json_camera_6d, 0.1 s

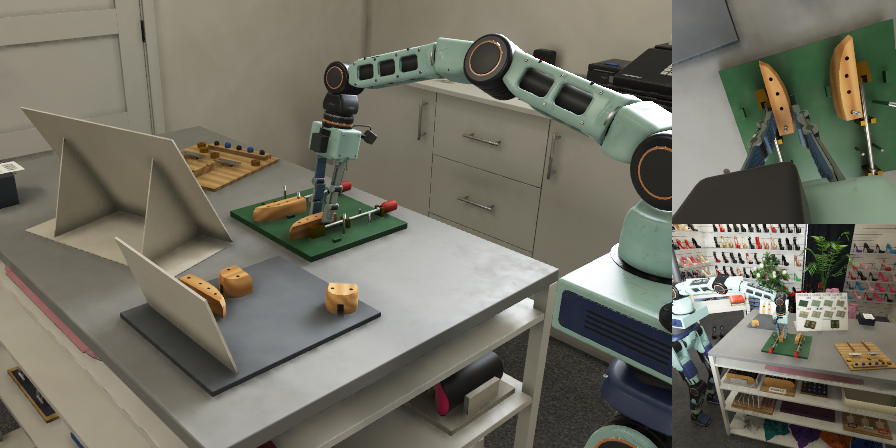R -29 -30 1521, -17 95 27, -64 -31 70, 30. Base. Camera 638, 1 -92 -40
{"arm": {"position": [-0.029, -0.030, 1.521], "rotation": [-0.749, 0.051, -0.661, -0.640, -0.315, 0.701], "gripper": 0.030}, "base": [0.000, 0.000, 0.000]}

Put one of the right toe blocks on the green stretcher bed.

{"arm": {"position": [-0.029, -0.029, 1.521], "rotation": [-0.749, 0.050, -0.661, -0.640, -0.314, 0.701], "gripper": 0.042}, "base": [0.000, 0.000, 0.000]}
